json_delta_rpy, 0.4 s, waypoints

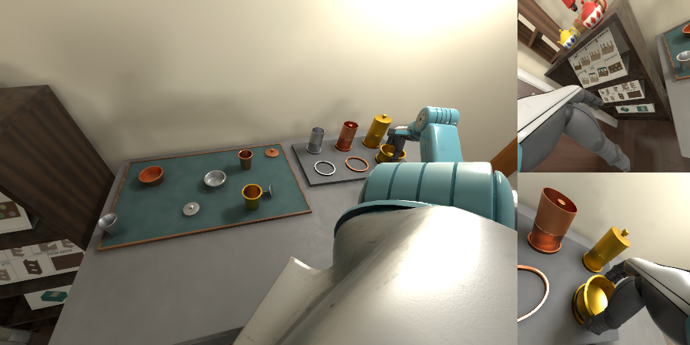R 107 -809 859, -1 -2 -100, 34 -94 1, 70, tips 15 2 124, 21 88 125, 4 87 125. L 516 257 1015, 0 0 -100, -100 0 0, 96, tips 15 12 123, 21 -106 124, 4 -106 125. Base. Head -52 45. Camera 133 -64 1329, 44 -55 -71, -79 -62 0

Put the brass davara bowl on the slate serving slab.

{"right": {"position": {"x": -1.3, "y": -2.6, "z": -4.6}, "grip": 0.58, "thumb": {"thumb_x": -0.1, "thumb_y": 14.3, "thumb_z": 1.3}, "index": {"index_x": -0.5, "index_y": -10.2, "index_z": 0.0}, "middle": {"middle_x": 0.4, "middle_y": -6.9, "middle_z": -1.1}}, "left": {"position": {"x": 0.0, "y": 0.2, "z": 0.0}}, "head": {"pan": 0.1, "tilt": 0.0}}
